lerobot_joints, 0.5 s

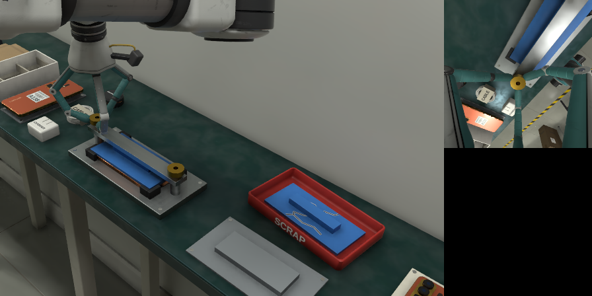R joints 78 10 -106 105 73 -76 -87, 445 112 39, 0 0 -100, -100 -9 0, 25, tips 0 -18 166, 17 9 166, -16 10 166. Torso joints 445. Base. Camera -36 -615 623, 62 53 -58, 68 -73 6
{"j1.pos": 78.4, "j2.pos": 10.3, "j3.pos": -106.1, "j4.pos": 105.1, "j5.pos": 73.2, "j6.pos": -75.9, "j7.pos": -86.5, "grip.pos": 14, "thumb_x.pos": 0.0, "thumb_y.pos": -18.4, "thumb_z.pos": 166.1, "index_x.pos": 16.6, "index_y.pos": 9.0, "index_z.pos": 166.1, "middle_x.pos": -16.1, "middle_y.pos": 9.7, "middle_z.pos": 165.9, "t1.pos": 444.9, "forward.pos": 0.0, "left.pos": 0.0, "turn_left.pos": 0.0}

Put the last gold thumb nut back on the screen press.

{"j1.pos": 72.1, "j2.pos": 11.2, "j3.pos": -99.5, "j4.pos": 104.5, "j5.pos": 69.3, "j6.pos": -82.5, "j7.pos": -21.0, "grip.pos": 6, "thumb_x.pos": 0.0, "thumb_y.pos": -12.1, "thumb_z.pos": 162.9, "index_x.pos": 9.1, "index_y.pos": 5.1, "index_z.pos": 162.3, "middle_x.pos": -9.2, "middle_y.pos": 5.2, "middle_z.pos": 162.1, "t1.pos": 445.3, "forward.pos": 0.1, "left.pos": 0.1, "turn_left.pos": 0.0}
